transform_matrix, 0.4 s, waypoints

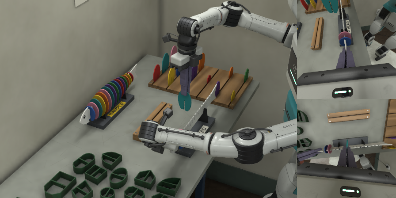R 507 -90 1067, -1 -1 -100, -63 -78 1, 3. L 546 82 942, -29 -64 -71, -91 41 0, 3. Base. Camera 563 1424 2007, 4 -84 -54, -100 -5 0
right matrix: 0.780 -0.626 -0.006 0.507 -0.626 -0.779 -0.008 -0.090 0.001 0.010 -1.000 1.067; gripper: 0.003
left matrix: -0.293 -0.910 -0.293 0.546 -0.646 0.414 -0.641 0.082 0.705 0.001 -0.710 0.942; gripper: 0.003
base: 0.000 0.000 0.000

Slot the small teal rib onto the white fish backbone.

right matrix: 0.910 -0.415 -0.003 0.510 -0.415 -0.910 -0.007 -0.001 0.000 0.007 -1.000 1.062; gripper: 0.000
left matrix: -0.294 -0.910 -0.294 0.545 -0.646 0.416 -0.641 0.082 0.705 0.001 -0.709 0.942; gripper: 0.000
